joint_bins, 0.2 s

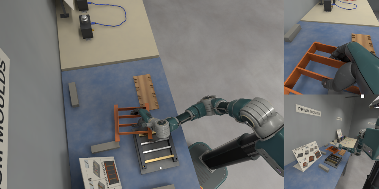R joints -13 26 18 108 -20 -86 123, 379 -534 133, 51 -32 -80, -53 -85 1, 48, tips 15 14 124, 21 77 126, 4 77 126, -13 77 122, -28 87 110. Torso joints 885. Base. Camera 645 -264 1294, -32 -28 -91, -78 61 8

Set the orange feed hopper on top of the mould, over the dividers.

119 117 115 149 117 118 130 90 128 128 128 128 128 128 128 128 128 128 128 128 128 128 128 128 128 128 128
